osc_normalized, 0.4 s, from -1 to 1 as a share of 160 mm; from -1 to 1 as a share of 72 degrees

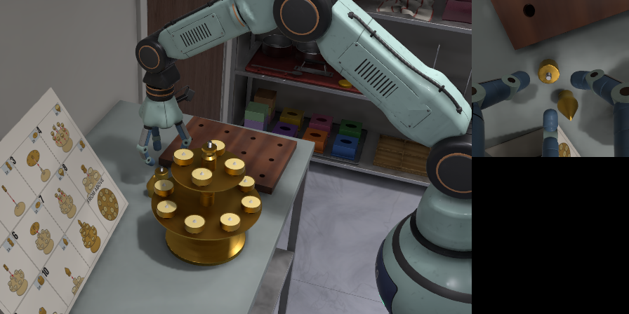R 536 -254 70, -1 1 -100, -38 92 1, 50, tips 0 -33 146, 28 17 146, -28 16 146. Base. Camera 394 942 901, -2 -82 -57, -100 -2 6

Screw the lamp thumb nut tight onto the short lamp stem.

[0.011, -0.016, -0.113, 0.002, -0.001, 0.012, 0.30, 0.000, 0.000, 0.000, 0.000, 0.000, 0.000, 0.000, 0.000, 0.000, 0.000, 0.000, 0.000]
